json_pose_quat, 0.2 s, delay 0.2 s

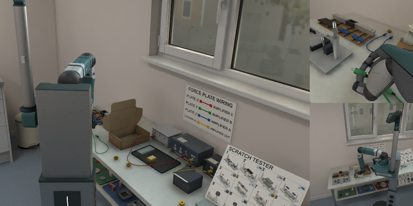R 525 -31 35, 32 38 -87, 74 -67 -3, 2, tips 17 34 106, 18 58 108, 7 44 63. Base. Camera -1466 -275 1012, 93 -10 -36, -9 -99 6
{"arm": {"position": [0.525, -0.031, 0.035], "rotation": [0.116, -0.885, -0.386, -0.232], "gripper": 0.002, "thumb": [0.017, 0.034, 0.106], "index": [0.018, 0.058, 0.108], "middle": [0.007, 0.044, 0.063]}, "base": [0.000, 0.000, 0.000]}

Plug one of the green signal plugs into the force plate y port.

{"arm": {"position": [0.524, -0.037, 0.122], "rotation": [0.128, -0.893, -0.360, -0.237], "gripper": 0.000, "thumb": [0.019, 0.039, 0.104], "index": [0.020, 0.054, 0.105], "middle": [0.007, 0.045, 0.063]}}
